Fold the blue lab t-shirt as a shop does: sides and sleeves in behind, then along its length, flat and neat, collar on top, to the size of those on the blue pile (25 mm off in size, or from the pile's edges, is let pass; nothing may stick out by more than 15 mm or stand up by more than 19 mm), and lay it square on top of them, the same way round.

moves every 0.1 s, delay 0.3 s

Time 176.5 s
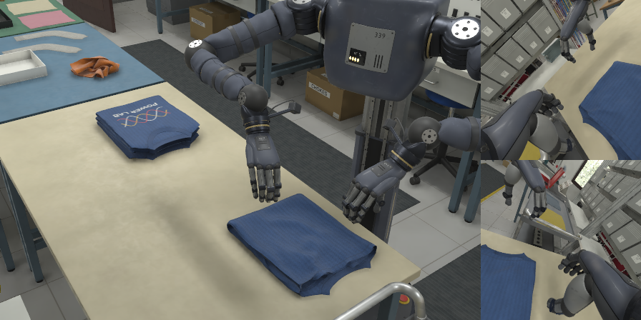C532 R522687512502600493521493403060t515509624i521584626m504584625r487585622l473587609e475640610 L575687491494600497594507534060t515491625i521416626m504416625r488415622l472413609e679636496

L501500500 B500500569
R501500500 B500500573
B500500577
R501500500 L501500501 B500500580
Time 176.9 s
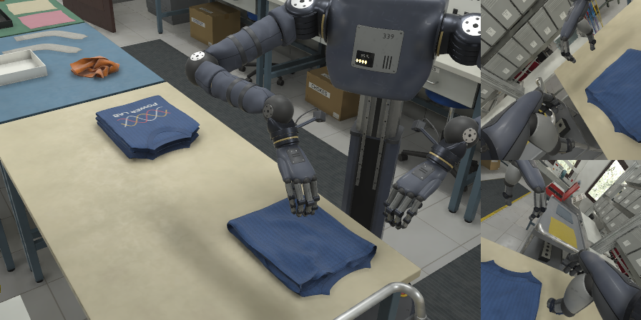C532 R541687498503600494538493408060t515509624i521584626m504584625r487585622l473587609e477640587 L598687487494600496586507551060t515491625i521416626m504416625r488415622l472413609e699636510

B500500583
B500500584
B500500584
B500500583
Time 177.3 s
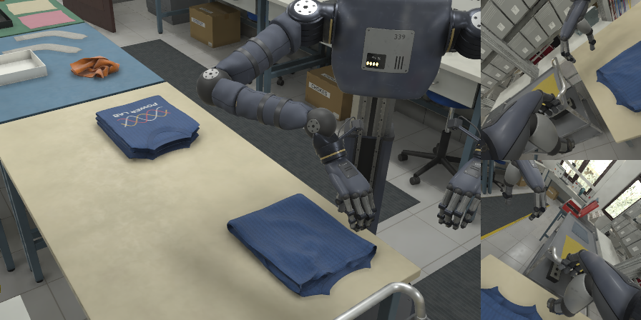C532 R570687486504600495559493419060t515509624i521584626m504584625r487585622l473587609e486640558 L627687489495600495572507569060t515491625i521416626m504416625r488415622l472413609e720636534

B500500583
B500500581
B500500578
B500500575
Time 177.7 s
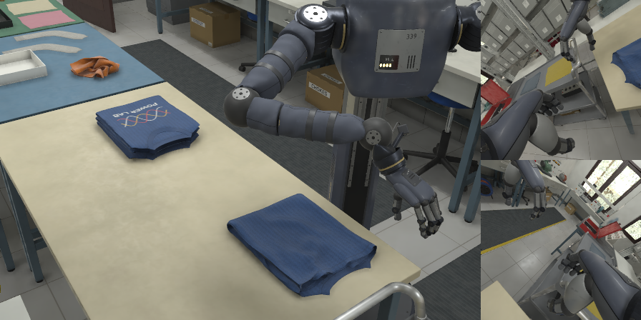C532 R603687481505600496577493437060t515509624i521584626m504584625r487585622l473587609e504640530 L658687498497600494552507585060t515491625i521416626m504416625r488415622l472413609e736636565

B500500571
B500500566
R499499500 B500500560
B500500554
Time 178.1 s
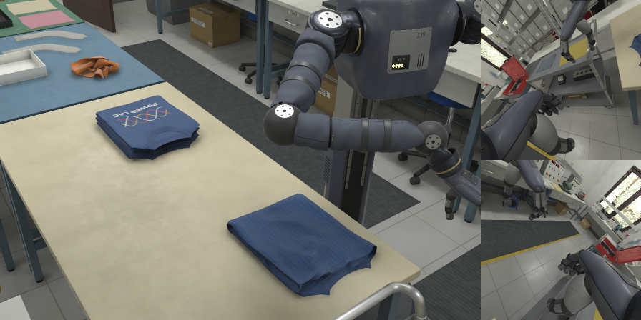C532 R634687484506600497590493456060t515509624i521584626m504584625r487585622l473587609e526640508 L683687513498600493531507595060t515491625i521416626m504416625r488415622l472413609e743636597

B500500548
R499500500 L499499499 B500500541
B500500534
L499500499 B500500526
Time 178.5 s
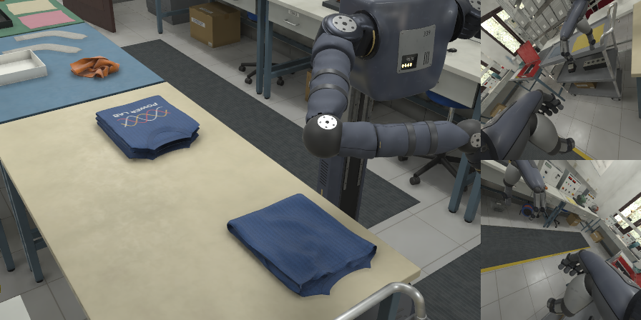C532 R656687491507600498596493473060t515509624i521584626m504584625r487585622l473587609e547640495 L699687528499600493514507599060t515491625i521416626m504416625r488415622l472413609e744636623

R499500499 B500500518
R498500499 L499500499 B500500509
B498500503
B489500500
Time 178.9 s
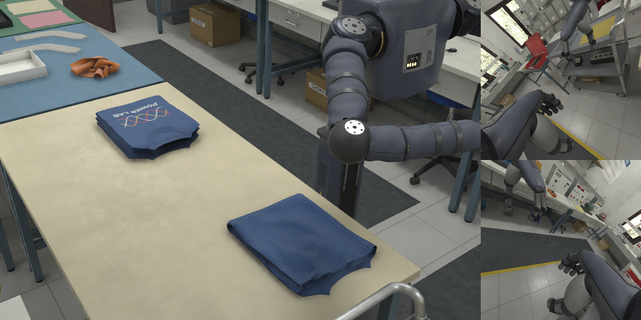C532 R667687496507600499598493482060t515509624i521584626m504584625r487585622l473587609e560640490 L707687537500600493504507600060t515491625i521416626m504416625r488415622l472413609e742636637

B477500500
B464500500
B453500500
B445500500
